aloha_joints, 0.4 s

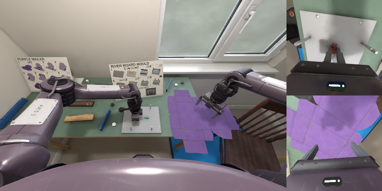R joints 100 72 -115 99 -74 1 -6, 440 -407 132, 0 0 -100, -85 -53 0, 110. L joints 78 19 -107 90 -69 -12 72, 429 49 30, 0 0 -100, 100 3 0, 15. Torso joints 746. Base. Head 0 52. Camera 131 -2 689, 61 0 -79, 0 -100 0
[1.360, 0.337, -1.873, 1.578, -1.198, -0.208, 1.259, 0.14, 1.749, 1.258, -2.016, 1.719, -1.288, 0.010, -0.111, 1.00, 0.746, 0.000, 0.000, 0.000, 0.001, 0.909]

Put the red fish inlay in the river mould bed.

[1.348, 0.341, -1.875, 1.569, -1.183, -0.212, 1.253, 0.11, 1.749, 1.257, -2.016, 1.718, -1.288, 0.011, -0.111, 1.00, 0.745, 0.000, 0.000, 0.000, 0.001, 0.909]
